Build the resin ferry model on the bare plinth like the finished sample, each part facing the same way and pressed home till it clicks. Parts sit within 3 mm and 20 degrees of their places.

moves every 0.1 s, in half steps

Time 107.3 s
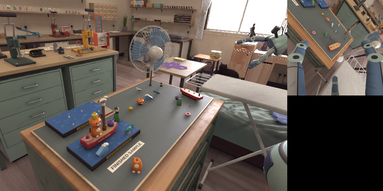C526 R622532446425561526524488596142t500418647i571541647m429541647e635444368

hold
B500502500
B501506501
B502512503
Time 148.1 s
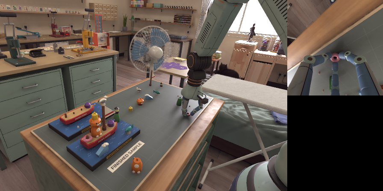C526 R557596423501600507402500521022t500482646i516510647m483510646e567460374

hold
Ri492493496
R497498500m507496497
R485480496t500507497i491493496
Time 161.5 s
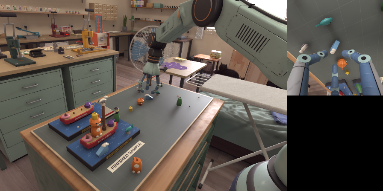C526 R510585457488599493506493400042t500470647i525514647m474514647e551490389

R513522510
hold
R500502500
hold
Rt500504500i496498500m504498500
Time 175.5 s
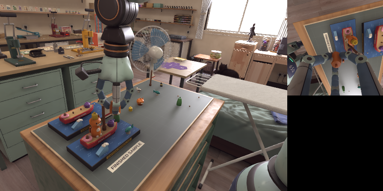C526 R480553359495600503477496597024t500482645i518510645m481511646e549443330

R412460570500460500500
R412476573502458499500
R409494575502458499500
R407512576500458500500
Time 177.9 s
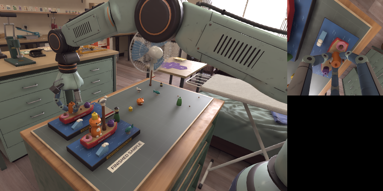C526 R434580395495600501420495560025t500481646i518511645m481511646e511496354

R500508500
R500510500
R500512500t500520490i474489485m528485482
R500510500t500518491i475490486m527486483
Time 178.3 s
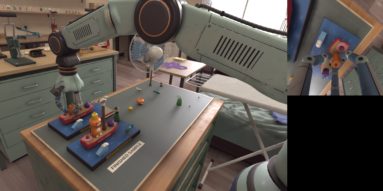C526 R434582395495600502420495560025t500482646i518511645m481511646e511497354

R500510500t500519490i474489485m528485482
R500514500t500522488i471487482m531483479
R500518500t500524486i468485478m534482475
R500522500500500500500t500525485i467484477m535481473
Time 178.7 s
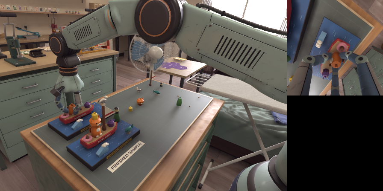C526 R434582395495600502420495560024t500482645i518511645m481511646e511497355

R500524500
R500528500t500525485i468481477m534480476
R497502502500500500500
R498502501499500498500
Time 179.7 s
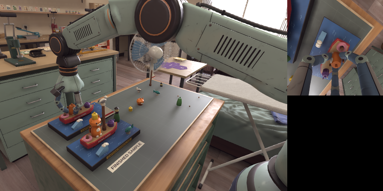C526 R434582395495600502420495560024t500482645i518510645m481511646e511497354

Rt500524487i470484480m532482478
Rt500518491i477487486m525485485
hold
hold
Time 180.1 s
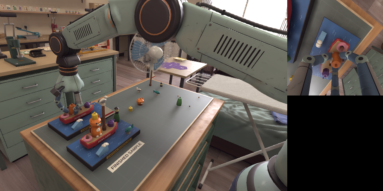C526 R434582395495600502420495560025t500482645i518510645m480511646e511497354

Rt500522488i472485482m529483481
R500504500t500523487i471485481m530483480
R500508500
R500512500t500523487
R500516500t500526484i468482477m534481475
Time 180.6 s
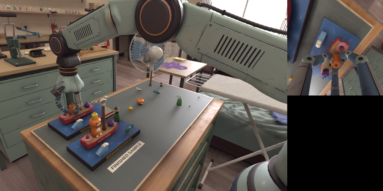C526 R434582395494600502420494560024t500482645i518510645m481511646e511497354

R500518500t500529481i465480472m537479470
R500522500t500532479i462479468m540477466
R500526500t500531479
R500530500i462478468
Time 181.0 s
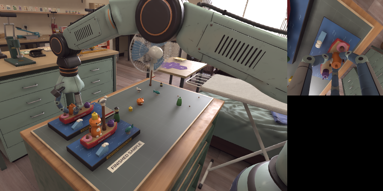C526 R434582395494600502420494560023t500483644i518510644m481511645e511497354

R498532501
R498536501
R498540501
Rt500531480i463479470
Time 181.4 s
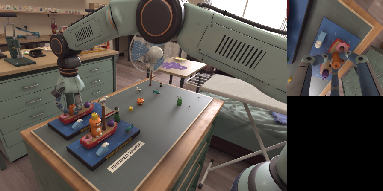C526 R434583395493600502420493560023t500482644i517510644m481511645e511497355

R497504502
hold
hold
hold
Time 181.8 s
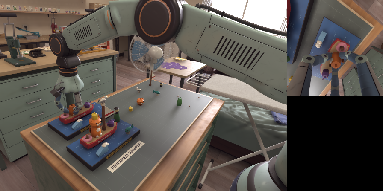C526 R434582395495600502420495560024t500482645i518509644m481510645e511498355

hold
hold
R498502501
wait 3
R500500500
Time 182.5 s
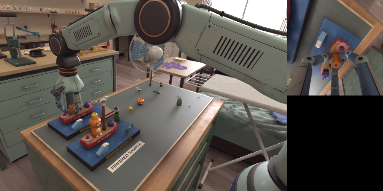C526 R434582395495600502420495560024t500482645i518510644m481511645e511497355

hold
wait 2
Rt500525486i469483479m532482478
Rt500509496i488494495m512493495
Rt500499500i501500500m499500500
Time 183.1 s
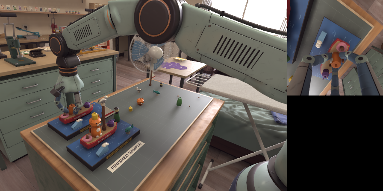C526 R433582395495600502420495560025t500482645i518510645m480511646e511497355

Rt500497500i502501500m498501500
Rt500496500i504502500m497502500
hold
hold
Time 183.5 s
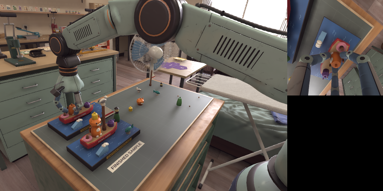C526 R434582395495600502420495560032t500477645i520511645m477513646e511497355

hold
Ri503501501
Ri504501501
hold
hold
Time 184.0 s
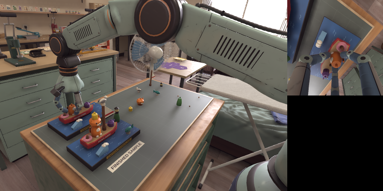C526 R434582395495600502420495560033t500477645i521512645m476513646e511497355

Ri504501501
hold
hold
R508476504501498502500t500490501i513506502m493504500
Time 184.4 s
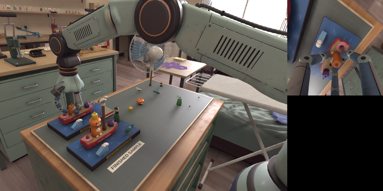C526 R434582395495600502420495560035t500477645i522513645m476513646e511497355

R518448511504498505500t500489501i515508502
R538426524512496516500t500490501i509506501m494504500
R558422534520492527500i501502500
R579434546526488528500i497499500
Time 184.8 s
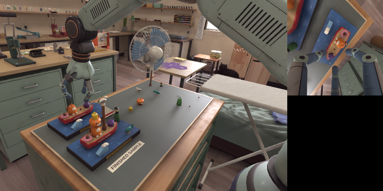C526 R443566401480597512420476555056t500465646i533519646m470517646e521476353

R592460557528488524500t500499500
R595490562522488513500
R596508563516486501500
R595524564511486494500
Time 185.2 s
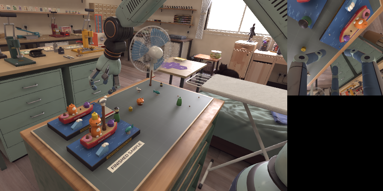C526 R463564416470592524417462542055t500464646i531518646m469518646e537460353

R592534564508488491500
R589544563507490490500
R588548562505490486500
R586552559498488484500
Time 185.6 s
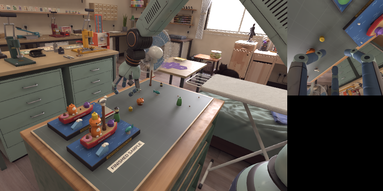C526 R483574429476593526411468533055t500464646i531518646m469518646e542461361

R580552558493488483500
R570550551491490484500
R559542543489492486500
R545532534490494490500
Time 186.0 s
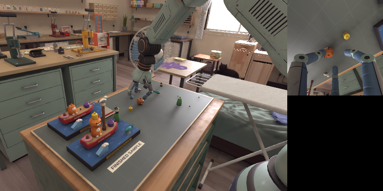C526 R497584440484597517406480528055t500464646i531518646m469518646e545469372

R532524526494496495500
R518512514
R507504502499500498500
hold
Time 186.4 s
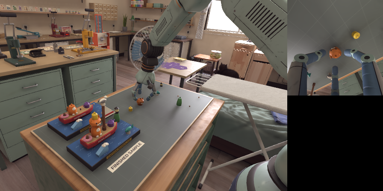C526 R501587442486598515405482527055t500464646i531518646m469518646e546472375

R497500500
Rt500505500i496498500m504498500
R496510501
R494520502501500502500t500505500i496498500m504498500
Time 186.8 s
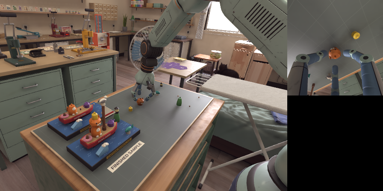C526 R500588442486598515405482527047t500469646i528516646m472516646e545473376

R494524502t500505500i496498500m504498500
R497524502t500505500i496498500m504498500
R497518502t500505500i496498500m504498500
R498512501t500505500i496498500m504498500
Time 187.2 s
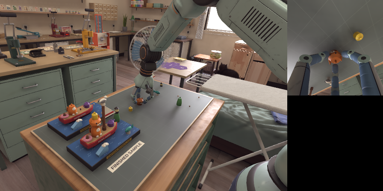C526 R499592443485598515405482527037t500475646i524514646m477514646e544476377

Rt500505500i496498500m504498500
Rt500505500i496498500m504498500
Rt500506498i492495497m508495497
Rt500519490i475485485m524485485
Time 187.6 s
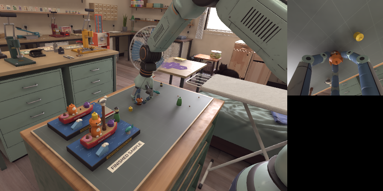C526 R499593443485598515405482527031t500478647i521513647m479513647e544476377

Rt500530481i463478471m537478471
Rt500533478i460476466m540477466
Rm539478468
Ri461476467
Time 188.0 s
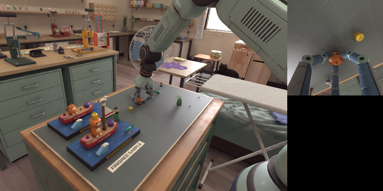C526 R499593443485598515405482527029t500480645i520513645m480512645e544476377

Rt500531480m539477468
hold
R499498498
R488480491500498500500
R472462479499496498500
R446456460499492498500
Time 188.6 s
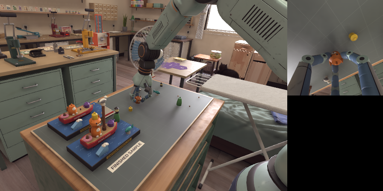C526 R496589441486598515405482526029t500480645i520513645m480512645e543474375

R422458445499486498500
R411460437499484498500
R407460435499484498500
R406462433499482498500
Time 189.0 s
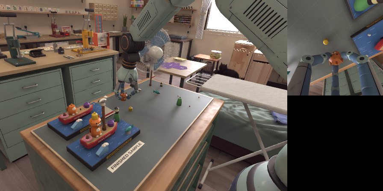C526 R478580427485598513403484515029t500480645i520513645m480512645e536471366

R408464433499482498500
R406466433499482498500
R406468433499484498500
R406472433497484500500
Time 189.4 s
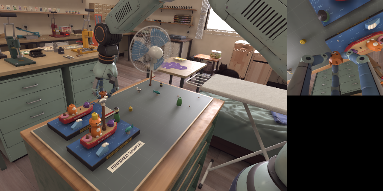C526 R458572412486598510401485502029t500480645i520513645m480512645e528472359

R408476433498484501500
R417482442500484500500
R428490449500486500500
R445500463498490501500
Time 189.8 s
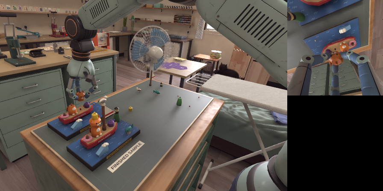C526 R440568399485599508401486491029t500480645i520513645m480512645e520478353

R464504475
R480504487
hold
R500500500
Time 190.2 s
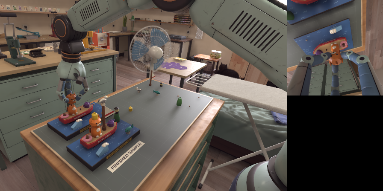C526 R434569395485599507402485489029t500480645i520513645m480512645e517481352

hold
R500500500500498500500
R497504500m539478468
R496506501498498501500
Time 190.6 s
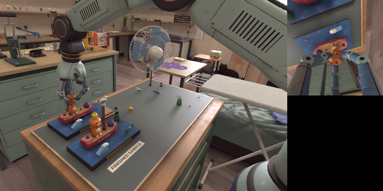C526 R434569395485599507402485488029t500480645i520513645m480512645e517481352

R496508501
R500510500
R502510499
R500510500
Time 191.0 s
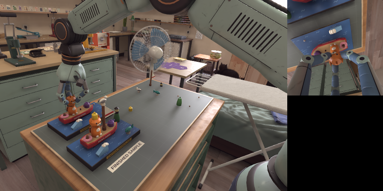C526 R434571395484598506402485488029t500480645i520513645m480512645e516482352

R500510500
R500510500
R500508500
R500512500
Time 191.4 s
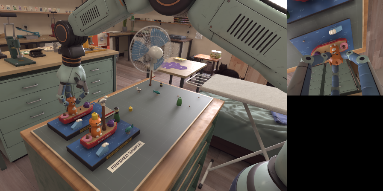C526 R434572395484598506402485488029t500480645i520513645m480513645e516483352

R500516500
R500520500
R500524500
R500528500
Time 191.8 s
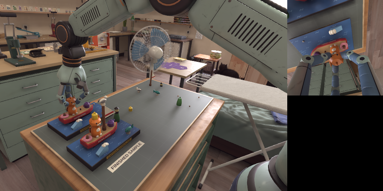C526 R434572395483598507402484488028t500481645i520513645m480513645e516483352

R500532500
R500536500
R500538500
R500540500
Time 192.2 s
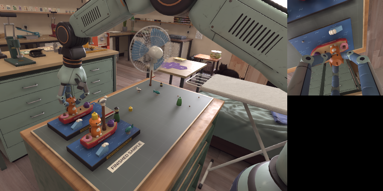C526 R434573395482598507402483488028t500481644i520514645m480513645e516483352

R497504502499500498500
Ri462475469m538476469
R498506501
hold
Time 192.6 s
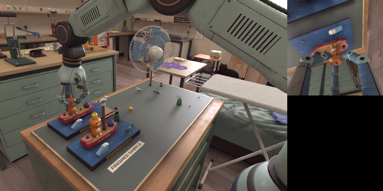C526 R434573395483598506402484488028t500480644i520513645m480512645e516483352

R498506501
hold
R500506500500500497500
R500502500
